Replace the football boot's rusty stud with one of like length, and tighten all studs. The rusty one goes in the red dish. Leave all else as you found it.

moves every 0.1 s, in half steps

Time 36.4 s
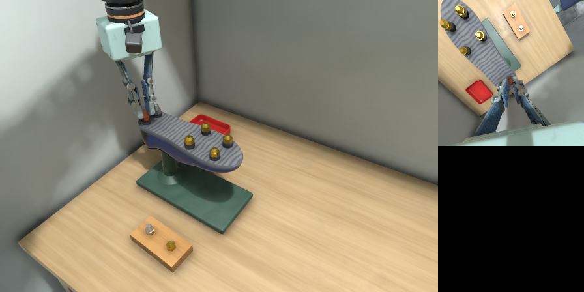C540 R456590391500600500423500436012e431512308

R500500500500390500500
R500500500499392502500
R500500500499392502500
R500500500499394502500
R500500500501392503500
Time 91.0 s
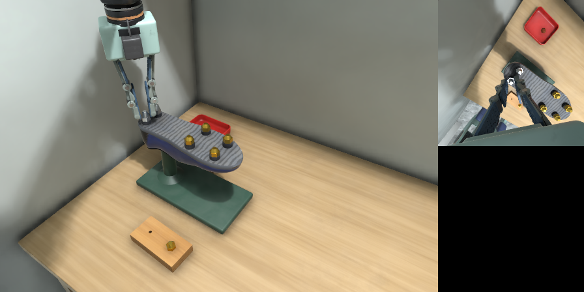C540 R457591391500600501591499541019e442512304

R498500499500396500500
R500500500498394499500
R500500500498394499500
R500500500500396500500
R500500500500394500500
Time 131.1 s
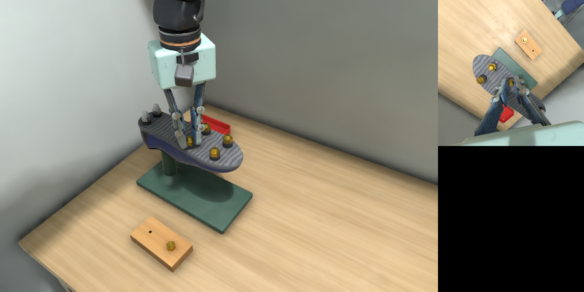C540 R482594371500600500408500461016e435503299

hold
hold
hold
hold
R500500500500500500510
R500500500500500500508
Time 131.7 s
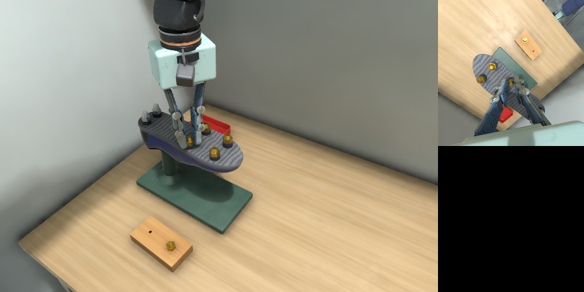C540 R482594371500600500409500459019e435503299

hold
hold
R500494500
R500472500
R504456497500492500500
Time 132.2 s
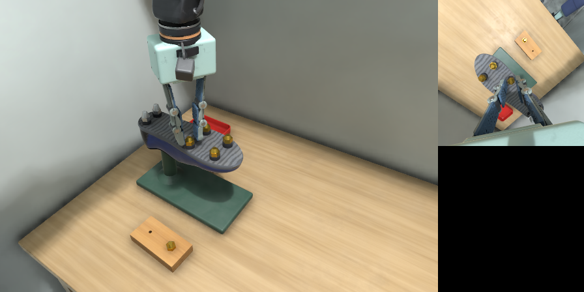C540 R482590371500600500409500458024e435502298

R512458490500468500500
R523472485499444502500
R533488479499426502500
R534498477500418500503
R534502477500416500500
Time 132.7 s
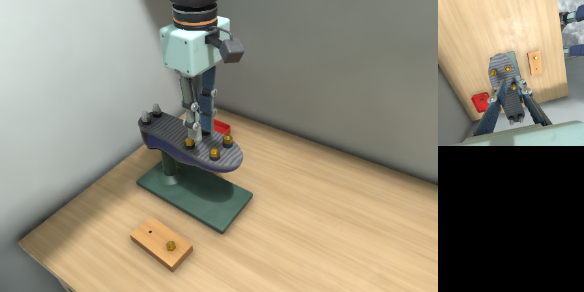C540 R489585366500600500449500414026e440500294

R532502478500422500500
R526502484500440500500
R517500489500456500500
R511500492500472500500
R506502497500486500500
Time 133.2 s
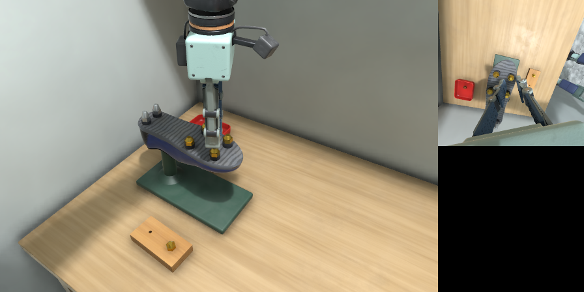C540 R494585363500600500491500400027e445500291

R503502499500494500500
hold
hold
R498512499500502500497
R498526499
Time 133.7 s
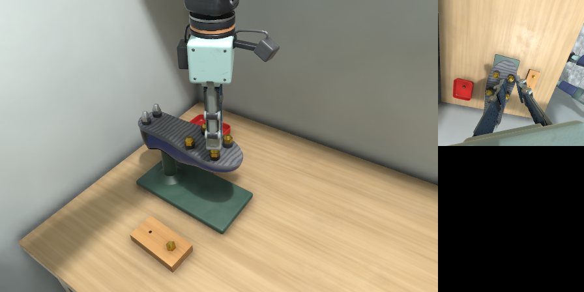C540 R494587362500600500492500400024e446500291

R499532502498498499500
R499528502
R500522500500498500500
R499514497502500501476
R500506500
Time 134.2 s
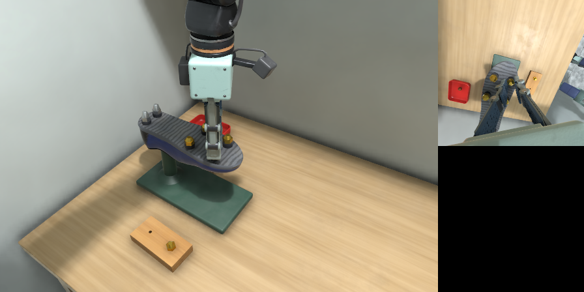C540 R494593363500600500493500400017e446501292

R500500500500502500500
R500500500498508499500
R500500500500514500500
R500500500500518500500
R500500500500518500500
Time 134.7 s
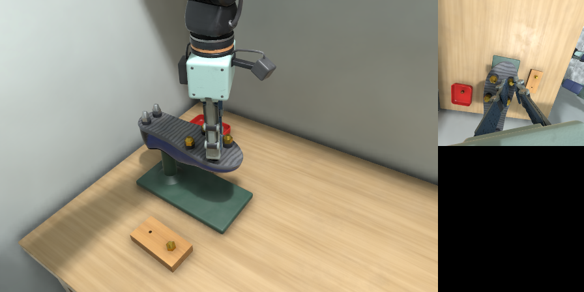C540 R494593363500600500485500401016e446501293

R500500500500496500500
hold
hold
hold
hold
R500500500500500500510
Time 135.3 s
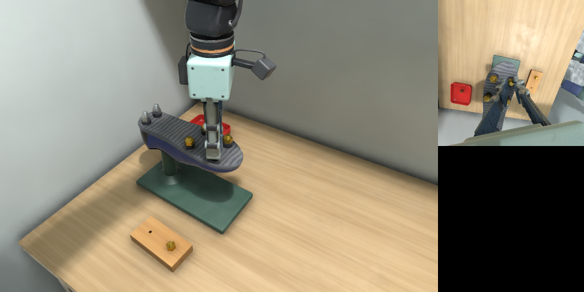C540 R494593363500600500488500401016e446501293

R500500500500500500508
hold
hold
R500488500
R500466500
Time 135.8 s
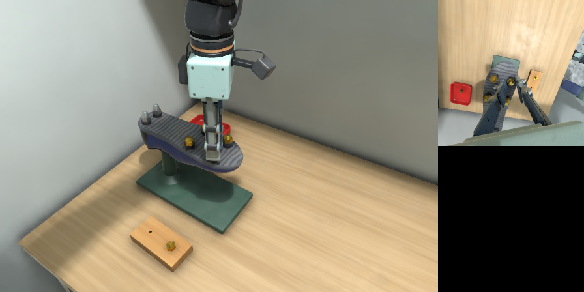C540 R494592363500600500488500401024e446501292

R503456504500484500500
R505464507500456500500
R508480511500434500500
R507492513499420502500
R507500513499412502500
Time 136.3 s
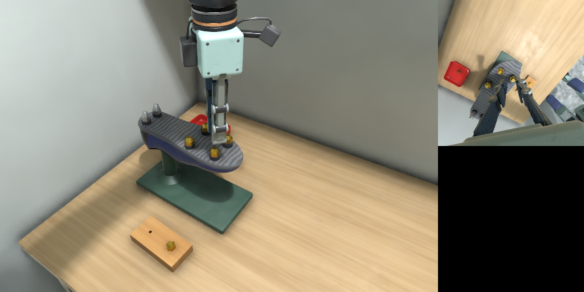C540 R495584365500600500533500405024e448502292

R510504512500412500500
R509500514502412501500
R509500514502410501500
R509502514500412500500
R509502514500412500500
